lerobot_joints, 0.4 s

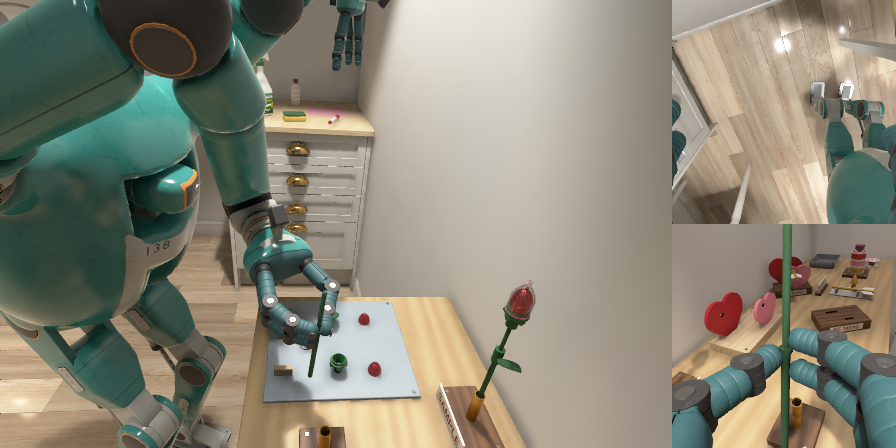R joints 142 29 -127 126 68 -108 -103, 488 -191 176, 71 -67 -23, -69 -72 -1, 3, tips 0 -9 145, 12 11 147, -12 10 146. L joints 150 2 83 100 -128 -115 7, 363 354 407, 0 0 -100, 0 -100 0, 126, tips 0 75 145, 12 -74 147, -12 -74 147. Torso joints 417. Base. Camera 570 -473 477, -20 85 -49, 96 27 7
{"right_j1.pos": 142.2, "right_j2.pos": 29.0, "right_j3.pos": -127.5, "right_j4.pos": 126.2, "right_j5.pos": 68.5, "right_j6.pos": -108.2, "right_j7.pos": -103.4, "right_grip.pos": 2, "right_thumb_x.pos": 0.0, "right_thumb_y.pos": -9.3, "right_thumb_z.pos": 145.3, "right_index_x.pos": 11.5, "right_index_y.pos": 10.8, "right_index_z.pos": 146.7, "right_middle_x.pos": -11.5, "right_middle_y.pos": 10.3, "right_middle_z.pos": 146.0, "left_j1.pos": 149.9, "left_j2.pos": 1.9, "left_j3.pos": 83.0, "left_j4.pos": 100.0, "left_j5.pos": -128.3, "left_j6.pos": -114.5, "left_j7.pos": 6.7, "left_grip.pos": 100, "left_thumb_x.pos": 0.0, "left_thumb_y.pos": 75.1, "left_thumb_z.pos": 145.5, "left_index_x.pos": 11.5, "left_index_y.pos": -74.1, "left_index_z.pos": 146.5, "left_middle_x.pos": -11.5, "left_middle_y.pos": -74.1, "left_middle_z.pos": 146.5, "t1.pos": 416.8, "forward.pos": 0.0, "left.pos": 0.0, "turn_left.pos": 0.0}

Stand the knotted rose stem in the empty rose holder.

{"right_j1.pos": 141.2, "right_j2.pos": 22.5, "right_j3.pos": -139.9, "right_j4.pos": 122.2, "right_j5.pos": 64.0, "right_j6.pos": -110.2, "right_j7.pos": -101.8, "right_grip.pos": 0, "right_thumb_x.pos": 0.0, "right_thumb_y.pos": -5.2, "right_thumb_z.pos": 143.0, "right_index_x.pos": 11.5, "right_index_y.pos": 7.4, "right_index_z.pos": 145.4, "right_middle_x.pos": -11.5, "right_middle_y.pos": 8.3, "right_middle_z.pos": 145.0, "left_j1.pos": 149.8, "left_j2.pos": 1.9, "left_j3.pos": 83.1, "left_j4.pos": 100.2, "left_j5.pos": -128.3, "left_j6.pos": -114.4, "left_j7.pos": 6.7, "left_grip.pos": 100, "left_thumb_x.pos": 0.0, "left_thumb_y.pos": 75.1, "left_thumb_z.pos": 145.5, "left_index_x.pos": 11.5, "left_index_y.pos": -74.1, "left_index_z.pos": 146.5, "left_middle_x.pos": -11.5, "left_middle_y.pos": -74.1, "left_middle_z.pos": 146.5, "t1.pos": 417.6, "forward.pos": -0.1, "left.pos": 0.1, "turn_left.pos": 0.0}
